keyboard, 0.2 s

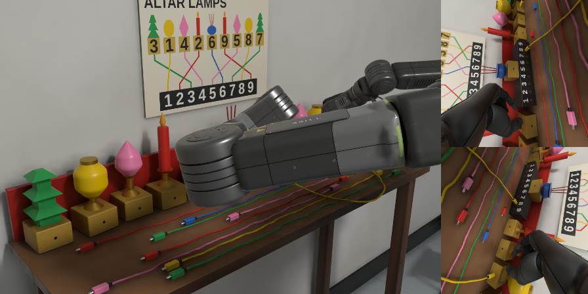R 336 343 1278, 7 71 70, -97 21 -11, 8, tips 15 30 124, 16 64 125, 7 43 74, -10 41 65, -21 39 59. L 10 342 980, -63 76 12, -14 4 -99, 9, tips 15 -30 124, 15 -64 125, 6 -44 73, -10 -41 66, -21 -40 59. Base. Camera 469, 0 30 95, 100 1 0

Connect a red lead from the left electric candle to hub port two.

R> a19 s19 e9 j3 x1 L> a44 f1 s42 q7 little 0 1 1
